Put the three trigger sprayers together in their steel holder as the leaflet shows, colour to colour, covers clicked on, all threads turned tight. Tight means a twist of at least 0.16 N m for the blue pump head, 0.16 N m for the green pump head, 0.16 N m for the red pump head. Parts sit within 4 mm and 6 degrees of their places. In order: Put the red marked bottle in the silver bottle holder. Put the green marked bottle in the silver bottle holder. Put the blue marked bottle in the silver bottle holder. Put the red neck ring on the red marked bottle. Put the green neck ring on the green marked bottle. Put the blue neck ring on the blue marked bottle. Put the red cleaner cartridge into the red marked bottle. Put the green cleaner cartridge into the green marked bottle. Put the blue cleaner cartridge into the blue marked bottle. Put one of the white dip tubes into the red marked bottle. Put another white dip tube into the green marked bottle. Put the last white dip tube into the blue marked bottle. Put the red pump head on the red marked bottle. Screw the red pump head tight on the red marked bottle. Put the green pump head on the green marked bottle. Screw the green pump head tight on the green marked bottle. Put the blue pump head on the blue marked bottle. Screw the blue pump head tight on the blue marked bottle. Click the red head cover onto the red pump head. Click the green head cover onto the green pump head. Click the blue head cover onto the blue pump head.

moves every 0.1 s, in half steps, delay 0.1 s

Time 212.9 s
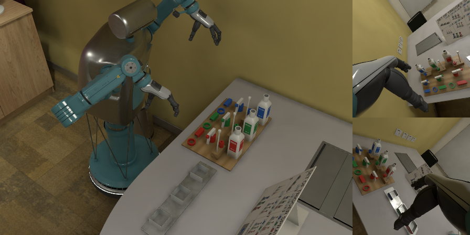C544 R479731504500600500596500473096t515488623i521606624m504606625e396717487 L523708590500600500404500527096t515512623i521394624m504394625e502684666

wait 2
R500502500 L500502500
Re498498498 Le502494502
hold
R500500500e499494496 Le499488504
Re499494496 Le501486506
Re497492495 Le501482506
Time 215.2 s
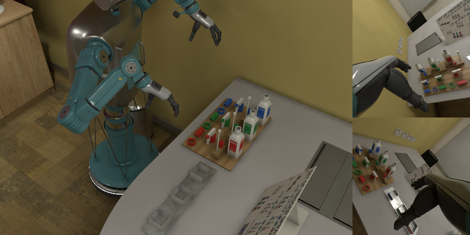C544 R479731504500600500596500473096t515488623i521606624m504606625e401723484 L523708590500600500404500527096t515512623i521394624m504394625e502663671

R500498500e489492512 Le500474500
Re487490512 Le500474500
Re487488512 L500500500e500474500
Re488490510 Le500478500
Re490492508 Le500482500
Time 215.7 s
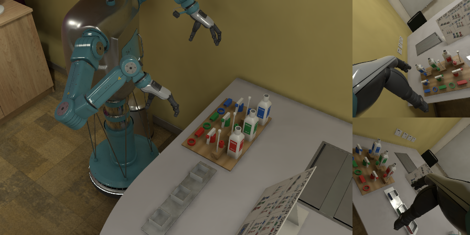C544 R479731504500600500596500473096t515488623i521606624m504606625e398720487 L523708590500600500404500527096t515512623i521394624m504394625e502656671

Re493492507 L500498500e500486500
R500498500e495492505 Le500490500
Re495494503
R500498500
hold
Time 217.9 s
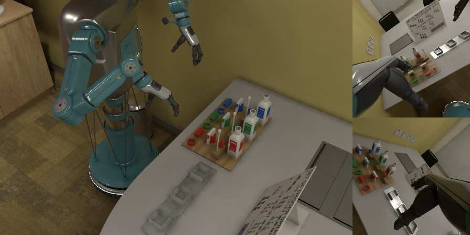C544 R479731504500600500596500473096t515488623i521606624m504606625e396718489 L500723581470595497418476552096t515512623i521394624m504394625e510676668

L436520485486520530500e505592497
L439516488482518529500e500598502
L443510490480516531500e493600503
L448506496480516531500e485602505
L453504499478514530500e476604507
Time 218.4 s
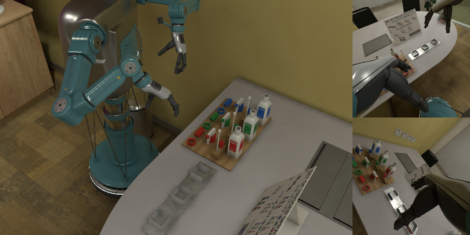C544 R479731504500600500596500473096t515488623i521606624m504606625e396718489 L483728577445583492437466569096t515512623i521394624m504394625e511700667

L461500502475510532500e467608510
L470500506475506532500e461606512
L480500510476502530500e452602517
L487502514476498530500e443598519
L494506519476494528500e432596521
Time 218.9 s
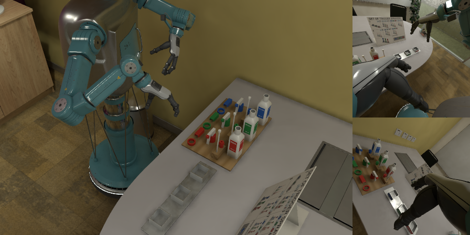C544 R479731504500600500596500473096t515488623i521606624m504606625e396718489 L473727578424562480452467582096t515512623i521394624m504394625e502728670

L501512525476492528500e426590524
L506518530478488526500e417584526
L511524535481486525500e411576529
L512530539483482523500e406566530
L514538544487480522500e404556532
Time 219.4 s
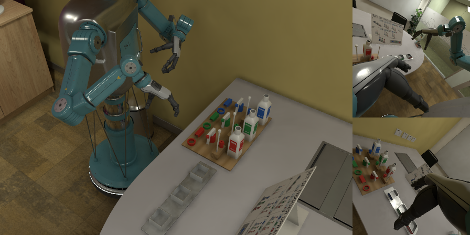C544 R479731504500600500596500473096t515488623i521606624m504606625e396718489 L473729584415536462452473584096t515512623i521394624m504394625e481751677

L513544547490478518500e400548531
L512550553494478517500e398538532
L507554556496478518500e398528532
L502558560499476516500e400518533
L498558561504476513500e401510533
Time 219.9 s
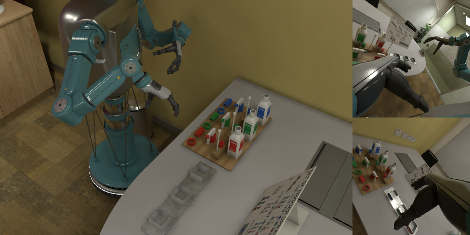C544 R479731504500600500596500473096t515488623i521606624m504606625e396718489 L477741597420517443440471575096t515512623i521394624m504394625e454763686

L493558564506478511500e406502530
L489558565508480512500e411496529
L485558564510482510500e415490528
L481552564513482509500e421484527
L478548561513484509500e425480526
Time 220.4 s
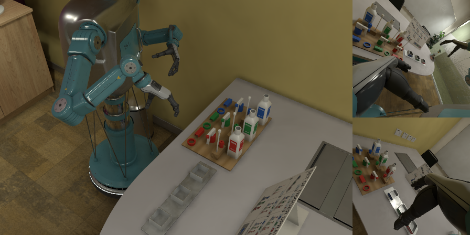C544 R479731504500600500596500473096t515488623i521606624m504606625e396718489 L475756614432512428430460559096t515512623i521394624m504394625e429764694

L474544558513486509500e432476523
L474540556513488507500e439474520
L475536554513490505500e447474520
L474530548513492505500e454476517
L475524542511494506500e460478514
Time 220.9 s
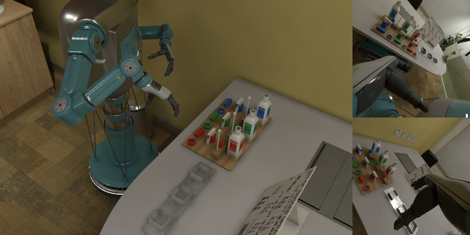C544 R479731504500600500596500473096t515488623i521606624m504606625e396718489 L469768629441517421426449544096t515512623i521394624m504394625e411757700

L478520536509496506500e467480512
L482516531507496504500
L485512524508496502500
L488508518506498501500
L494506511
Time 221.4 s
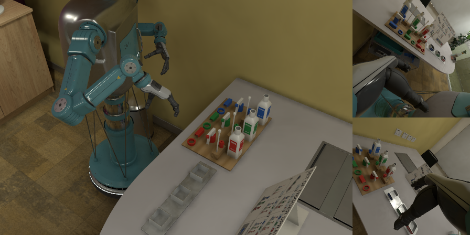C544 R479731504500600500596500473096t515488623i521606624m504606625e396718489 L464773638444522420426443536096t515512623i521394624m504394625e402752703

hold
hold
hold
B502501501
B510503505
B524508511
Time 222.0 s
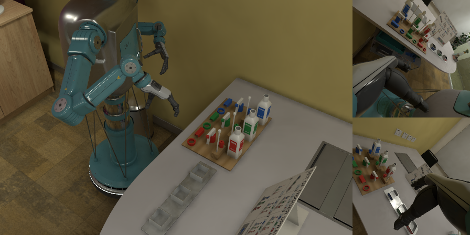C544 R479731504500600500596500473096t515488623i521606624m504606625e396718489 L463774640444522420426442535096t515512623i521394624m504394625e401751704

B538513517
B548516521
B552517523
B551517523
B544515521
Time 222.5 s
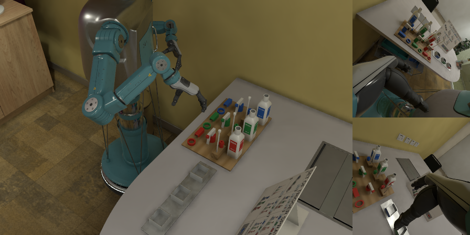C544 R509731511500600500598500480096t515488623i521606624m504606625e427718490 L484774645450522416424442530096t515512623i521394624m504394625e418751705

B533512516
B519507509
hold
L494498499
hold
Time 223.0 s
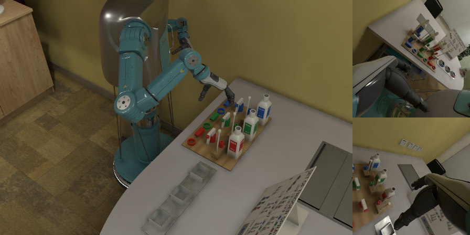C544 R531731517499600500599500484096t515488623i521606624m504606625e450718492 L500774650454522414423442526096t515512623i521394624m504394625e430751706

hold
hold
hold
hold
R510510502
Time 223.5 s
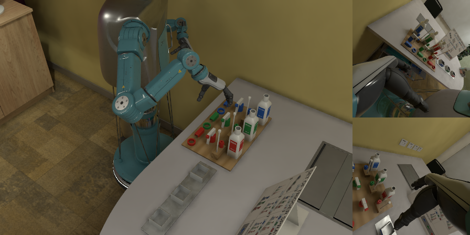C544 R530731517500600500599500484096t515488623i521606624m504606625e449718492 L499774650454522414423442526096t515512623i521394624m504394625e429751706

R524522505500502500500
R540540506500512500500
R555554509500522500500t500502501i500498501m500497500
R563562511500528500500t500508501i500492501m500492500
R567566513500532498500t500511501i500489501m500488500
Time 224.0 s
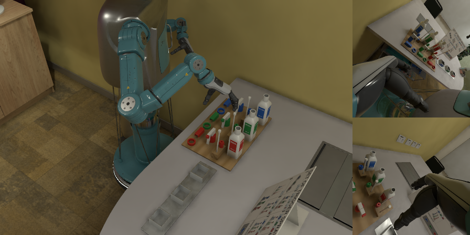C544 R538738518499600500597501476096t515488623i521605624m504606625e455720494 L499774650454522414423442526096t515512623i521394624m504394625e430751706

R567568513498532498500t500512500i500488500m500488500
R565570513498534498500t500506501i500498500m500499500
R559572512500534500500t500519501i500489501m500494500
R549576510500532500500t500503500i500498500m500499500
R533568507498520498500t501515499i500490500m500494500
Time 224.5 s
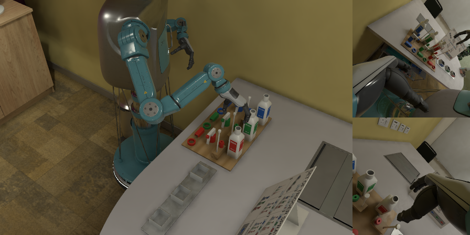C544 R555757521499600500586501449072t515505625i521591626m504594625e472734505 L499774650454522414423442526096t515512623i521394624m504394625e430751706

R518556504498508498500t500493499i500503499m500499500
R506534499
R502516498
hold
R500502500
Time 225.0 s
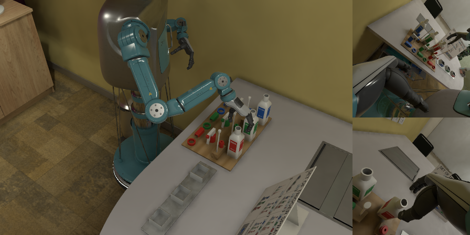C544 R560769522500600500581500441070t515505625i521589625m504590625e474739510 L499774650454522414423442526096t515512623i521394624m504394625e430751706

hold
hold
hold
R500518502
R500538502500502500500
R500566500
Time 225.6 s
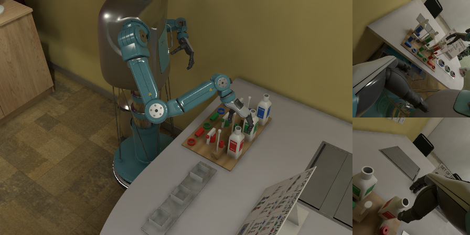C544 R560771522500600500581500441071t515504624i521590625m504590625e473740511 L499774650454522414423442526096t515512623i521394624m504394625e430751706

R498584500
R498576502
R500552500
R500526500
hold
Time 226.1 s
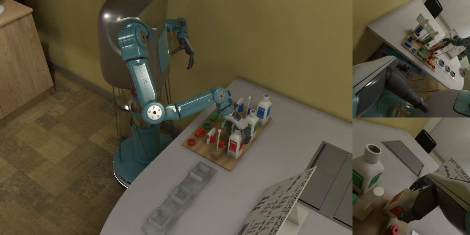C544 R560788522500600500580500440071t515504624i521590625m504590625e470745514 L499774650454522414423442526096t515512623i521394624m504394625e430751706

hold
Rt500503500i500496500m500497500
Rt500505500i500494500m500495500
Rt500505500i500494500m500495500
Rt500505500i500494500m500495500
Rt500504500i500495500m500495500
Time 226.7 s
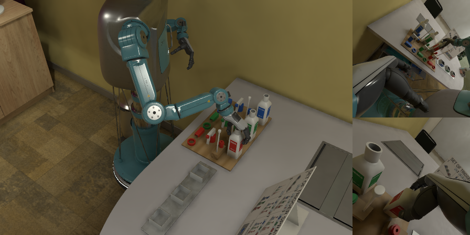C544 R560788522500600500580500440061t515508624i521584625m504585625e470745514 L499774650454522414423442526096t515512623i521394624m504394625e430751706

Rt500504500i500495500m500495500
Rt500504500i500495500m500495500
Rt500504500i500495500m500495500
Rt500499500i500501500m500495500
Rt500504500i500498500m500499500
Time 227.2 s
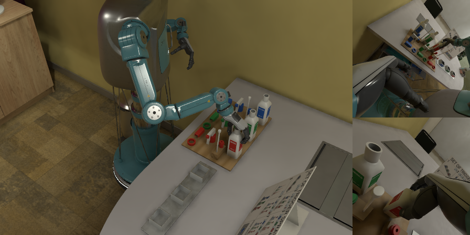C544 R560788522500600500580500440051t515512624i521578625m504578626e470745514 L499774650454522414423442526096t515512623i521394624m504394625e430751706

Rt501514499i500492499m500497499
Rt501524496i500486498m500494498
Rt501525496i499485498m500492498
Rt501525495i499483497m500490498
hold
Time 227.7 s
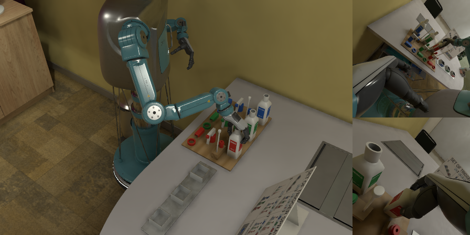C544 R560788522500600500580500440047t515515624i521576625m504577625e470745514 L499774650454522414423442526096t515512623i521394624m504394625e430751706

Rt502524495
hold
R500498500
R500488500
R500474498
R497452493
R489434482
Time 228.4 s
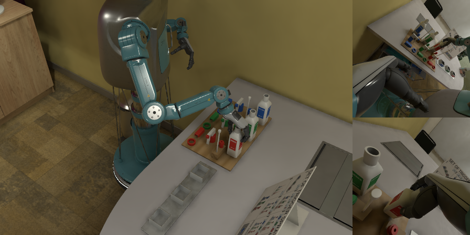C544 R560785522500600500580500440046t515515624i521576625m504577625e470744514 L499774650454522414423442526096t515512623i521394624m504394625e430751706

R474434456
R461446431
R452468415
R447484408e431448447
R441494409e424440450
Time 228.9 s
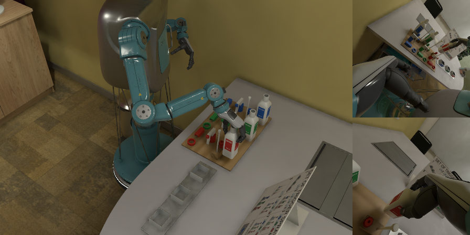C544 R551772506500600500580500440046t515515624i521576625m504577625e462736504 L499774650454522414423442526096t515512623i521394624m504394625e430751706

R437496410
R432498413
R429498418e424426470
R427496426e424460491
R424496430e424496511
